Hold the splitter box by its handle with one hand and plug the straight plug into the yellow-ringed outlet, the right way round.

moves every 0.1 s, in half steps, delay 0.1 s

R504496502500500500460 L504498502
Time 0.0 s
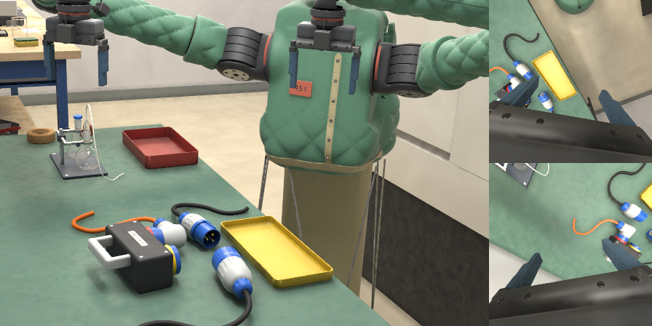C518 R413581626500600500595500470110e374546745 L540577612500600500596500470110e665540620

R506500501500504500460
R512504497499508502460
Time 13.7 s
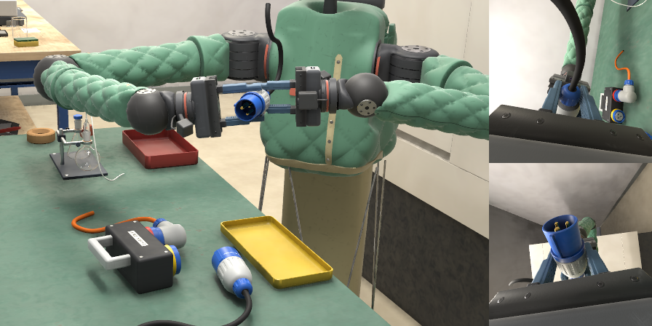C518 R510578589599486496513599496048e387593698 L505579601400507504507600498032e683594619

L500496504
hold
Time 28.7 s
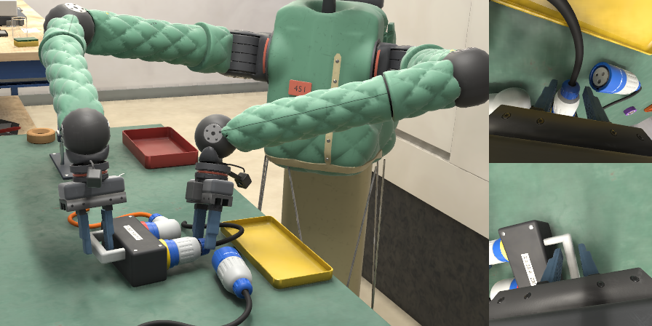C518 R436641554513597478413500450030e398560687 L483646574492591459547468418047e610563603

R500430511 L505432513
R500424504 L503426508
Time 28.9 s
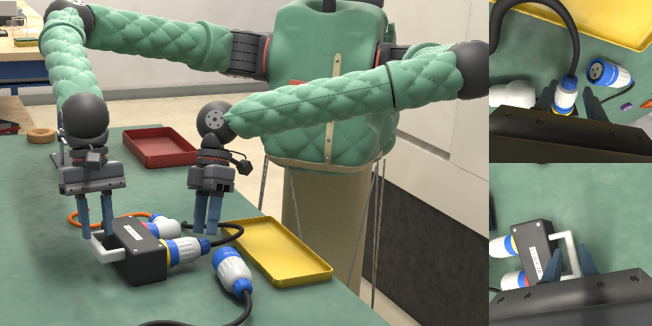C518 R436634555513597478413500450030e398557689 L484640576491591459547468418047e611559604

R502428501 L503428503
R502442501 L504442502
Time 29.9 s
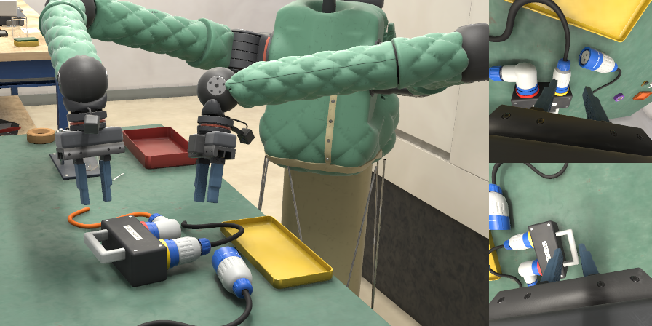C518 R436619555513597478413500450030e398550691 L484625576492591459547468418047e613551606

hold
hold
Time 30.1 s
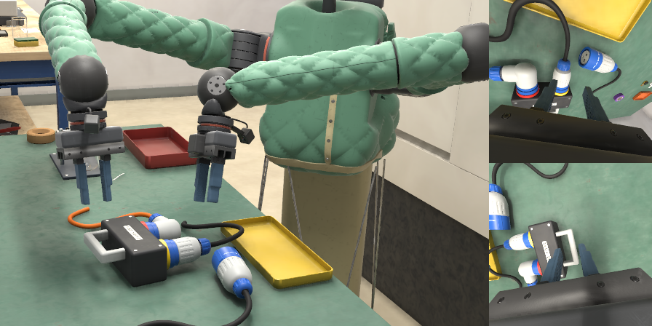C518 R436619555513597478413500450030e398550691 L484625576492591459547468418047e613551606

hold
hold
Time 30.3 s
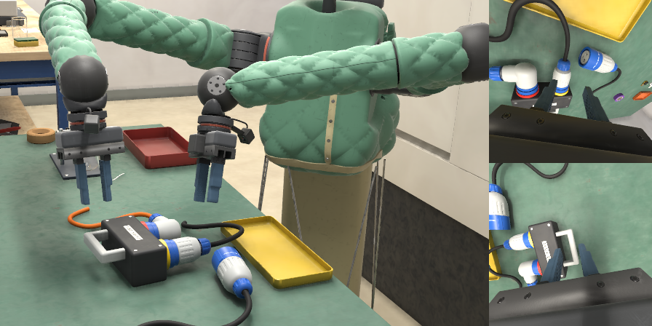C518 R436619555513597478413500450030e398550691 L484625576492591459547468418047e613551606

done
